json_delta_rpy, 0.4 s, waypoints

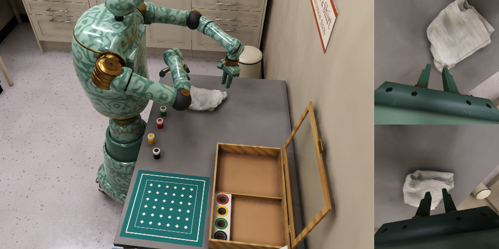R 319 116 107, 25 21 -94, -53 85 5, 28. L 524 139 107, -14 -13 -98, -59 81 -2, 28. Base. Camera 498 -1273 1261, -9 69 -72, 99 11 -1

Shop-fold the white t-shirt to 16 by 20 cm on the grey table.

{"right": {"position": {"x": 3.0, "y": 29.4, "z": -10.3}, "rotation": {"roll": -6.0, "pitch": -4.0, "yaw": 24.5}, "grip": 0.28}, "left": {"position": {"x": 5.3, "y": 40.6, "z": -13.8}, "rotation": {"roll": -8.9, "pitch": 2.5, "yaw": 25.8}, "grip": 0.23}}
